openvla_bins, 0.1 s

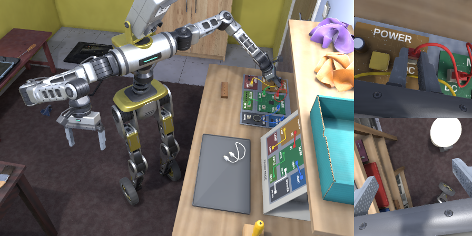R -317 92 1081, 2 89 45, -97 -9 22, 110. L 594 -200 1782, 66 62 43, -20 69 -69, 16. Base. Camera 1167, 0 -71 -70

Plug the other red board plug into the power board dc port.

128 128 128 128 128 128 255 128 130 130 128 128 128 0 128 128 128
